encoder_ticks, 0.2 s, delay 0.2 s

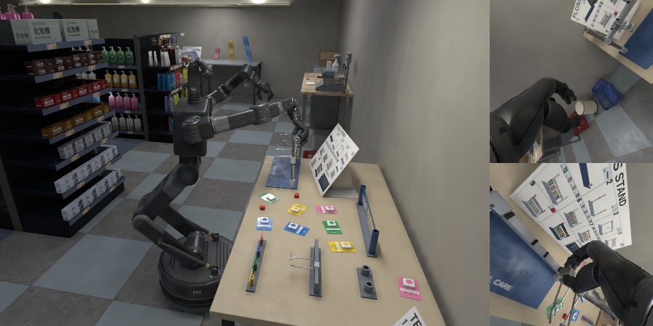R joints 106 -4 -102 52 79 -100 54, 566 -28 195, -35 -39 -85, 93 -23 -28, 14, tips 16 30 124, 24 59 126, 7 59 126, -10 43 56, -22 42 51. L joints 98 70 -55 119 69 -101 12, 429 381 352, 14 46 -88, -96 28 0, 32, tips 15 -23 124, 24 -70 125, 6 -71 125, -10 -40 66, -21 -39 59. Torso joints 279. Base. Camera 181 -1730 827, 5 92 -40, 100 -5 1
3250,1999,883,2639,2942,914,2661,14,16,30,124,24,59,126,7,59,126,-10,43,56,-22,42,51,3160,2848,1427,3398,2837,893,2183,32,15,-23,124,24,-70,125,6,-71,125,-10,-40,66,-21,-39,59,279,0,0,2048

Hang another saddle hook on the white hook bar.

3265,2029,850,2793,2864,929,2815,0,17,42,121,23,51,123,6,55,124,-10,43,56,-22,42,51,3160,2849,1427,3398,2837,893,2183,32,15,-23,124,24,-70,125,6,-71,125,-10,-41,66,-21,-39,59,279,0,0,2048
